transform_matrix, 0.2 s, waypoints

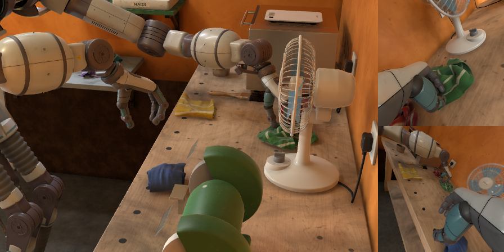R 572 -248 992, 6 5 -100, 82 57 8, 50, tips 22 23 153, 30 93 155, 6 93 154. L 952 66 870, 1 0 -100, -86 51 -1, 11, tips 22 -45 151, 29 -75 153, 6 -78 153. Base. Camera 956 -1598 1614, -16 89 -42, 98 18 1
right matrix: -0.573 0.817 0.065 0.572 0.820 0.570 0.054 -0.248 0.007 0.084 -0.996 0.992; gripper: 0.050; thumb: 0.022 0.023 0.153; index: 0.030 0.093 0.155; middle: 0.006 0.093 0.154
left matrix: -0.507 -0.862 0.005 0.952 -0.862 0.507 -0.005 0.066 0.001 -0.007 -1.000 0.870; gripper: 0.011; thumb: 0.022 -0.045 0.151; index: 0.029 -0.075 0.153; middle: 0.006 -0.078 0.153
base: 0.000 0.000 0.000

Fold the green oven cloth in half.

right matrix: -0.573 0.817 0.064 0.572 0.820 0.570 0.053 -0.248 0.007 0.083 -0.996 0.992; gripper: 0.049; index: 0.030 0.093 0.154
left matrix: -0.507 -0.862 0.001 0.951 -0.862 0.507 -0.002 0.066 0.001 -0.002 -1.000 0.868; gripper: 0.009; thumb: 0.022 -0.046 0.151; index: 0.029 -0.073 0.153; middle: 0.006 -0.077 0.153
